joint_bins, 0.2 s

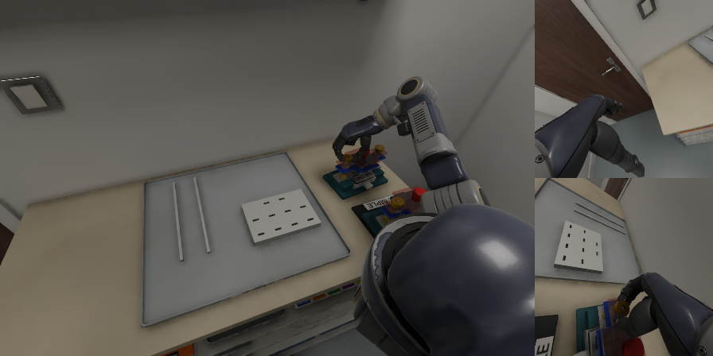R joints 76 72 -50 46 86 -97 -77, 438 -578 127, 1 0 -100, 74 67 1, 21, tips 16 30 123, 23 65 124, 6 66 124, -10 40 63, -21 39 57. L joints 94 90 -43 97 93 -99 4, 367 450 347, 0 0 -100, -100 0 0, 96, tips 15 12 123, 21 -106 124, 4 -106 125, -13 -107 122, -28 -104 102. Torso joints 596. Base. Head -34 44. Camera 100 -47 601, 59 -41 -70, -57 -83 0

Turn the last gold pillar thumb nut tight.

132 125 126 136 127 134 141 15 128 128 128 128 128 129 128 128 129 128 128 127 128 128 127 128 128 128 128 128 128 128 255 128 128 128 128 128 128 128 128 128 128 128 128 128 128 128 128 128 128 128 128 128
